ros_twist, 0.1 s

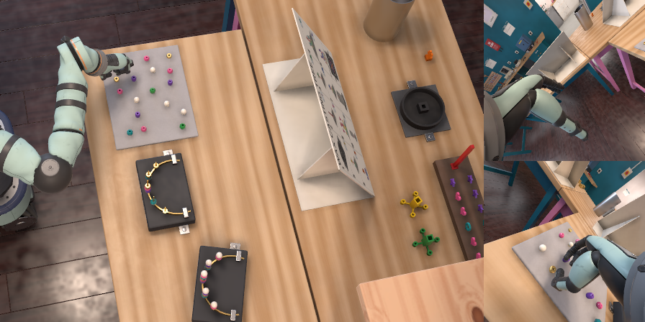R 541 -174 30, 0 0 -100, 100 7 0, 12, tips 14 22 90, 14 56 92, 5 37 62. L 513 226 314, 0 0 -100, -100 0 0, 81, tips 13 10 103, 18 -89 104, 3 -90 105. Base. Camera 340 -1145 1874, 21 32 -92, 93 -34 9

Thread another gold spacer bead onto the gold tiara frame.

right_twist: {linear: {x: 0.000, y: 0.003, z: -0.058}, angular: {x: 0.00, y: 0.00, z: 0.00}}
right_gripper: {position: 0.012}
right_thumb: {thumb_x: 0.000, thumb_y: 0.000, thumb_z: 0.000}
right_index: {index_x: 0.000, index_y: 0.000, index_z: 0.000}
right_middle: {middle_x: 0.000, middle_y: 0.000, middle_z: 0.000}
left_twist: {linear: {x: 0.000, y: 0.000, z: 0.000}, angular: {x: 0.00, y: 0.00, z: 0.00}}
left_gripper: {position: 0.081}
left_thumb: {thumb_x: 0.000, thumb_y: 0.000, thumb_z: 0.000}
left_index: {index_x: 0.000, index_y: 0.000, index_z: 0.000}
left_middle: {middle_x: 0.000, middle_y: 0.000, middle_z: 0.000}
cmd_vel: {linear: {x: 0.000, y: 0.000}, angular: {z: 0.00}}
